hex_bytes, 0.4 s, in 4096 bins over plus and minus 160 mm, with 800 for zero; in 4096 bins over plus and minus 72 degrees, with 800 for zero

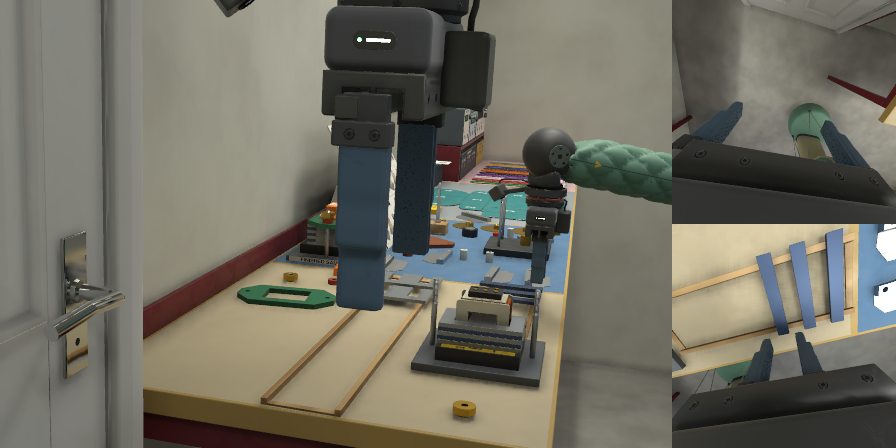R 364 359 1443, 0 100 0, 32 0 95, 33. L 32 100 433, 0 100 0, 27 0 96, 110. Base. Camera 422, 1 19 98, 100 -4 0

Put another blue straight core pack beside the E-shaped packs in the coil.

8027F3825800800800B43800800800800800800000800800800
